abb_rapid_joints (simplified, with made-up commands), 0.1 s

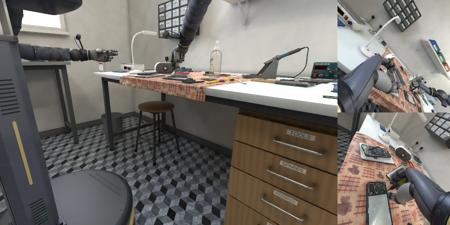R joints 70 46 -98 85 95 -22 -23, 586 -149 817, 9 14 -99, 61 77 17, 23, tips 14 28 125, 23 66 125, 6 66 125, -10 40 66, -21 39 59. L joints -17 27 7 103 121 -36 -4, 470 231 905, 29 -96 0, -96 -29 0, 35, tips 15 -22 124, 24 -72 125, 6 -72 125, -10 -40 66, -22 -39 59. Torso joints 704. Base. Camera -222 -693 856, 77 56 -29, 59 -81 0
T_ROB_R: MoveAbsJ [69.6,45.8,-97.8,85.5,95.3,-21.5,-22.5], v10, fine, tool0;
T_ROB_R: g_MoveTo 23.0;
T_ROB_R: Set_thumb [14.5,27.8,124.7];
T_ROB_R: Set_index [23.4,66.0,125.1];
T_ROB_R: Set_middle [6.0,65.6,125.4];
T_ROB_R: Set_ring [-9.8,40.1,65.8];
T_ROB_R: Set_little [-21.5,38.9,59.3];
T_ROB_L: MoveAbsJ [-16.7,27.1,6.7,103.1,120.8,-35.9,-3.7], v10, fine, tool0;
T_ROB_L: g_MoveTo 34.9;
T_ROB_L: Set_thumb [15.4,-22.1,124.1];
T_ROB_L: Set_index [23.6,-72.0,125.2];
T_ROB_L: Set_middle [6.0,-71.9,125.3];
T_ROB_L: Set_ring [-9.7,-39.9,65.7];
T_ROB_L: Set_little [-21.6,-38.5,59.3];
Set_torso [703.5];
Set_base [0.0,0.0,0.0];

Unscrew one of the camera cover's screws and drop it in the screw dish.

T_ROB_R: MoveAbsJ [68.1,46.5,-98.2,89.0,70.4,-19.6,6.7], v150, fine, tool0;
T_ROB_R: g_MoveTo 22.4;
T_ROB_R: Set_thumb [14.7,27.9,124.7];
T_ROB_R: Set_index [23.4,66.1,125.1];
T_ROB_R: Set_middle [6.0,65.5,124.9];
T_ROB_R: Set_ring [-9.9,40.3,65.8];
T_ROB_R: Set_little [-20.9,38.2,58.8];
T_ROB_L: MoveAbsJ [-16.5,27.2,6.4,103.1,120.6,-35.6,-3.4], v20, fine, tool0;
T_ROB_L: g_MoveTo 34.6;
T_ROB_L: Set_thumb [15.6,-22.1,124.4];
T_ROB_L: Set_index [23.6,-71.5,125.2];
T_ROB_L: Set_middle [6.0,-72.0,125.3];
T_ROB_L: Set_ring [-9.8,-39.9,65.7];
T_ROB_L: Set_little [-21.4,-39.0,58.7];
